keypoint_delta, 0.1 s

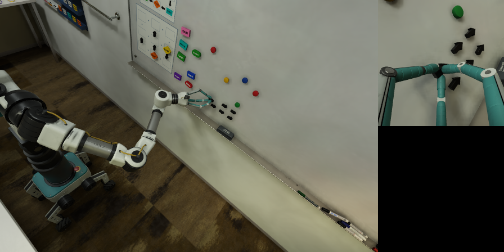R 276 783 792, 97 7 22, 3 91 -42, 9, tips 0 -12 199, 7 4 198, -11 7 199. Base. Camera 1819, 15 79 59, 98 -19 0

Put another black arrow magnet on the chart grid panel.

R443477538500505499501488506t500503499i499500500m504495498 B500500500
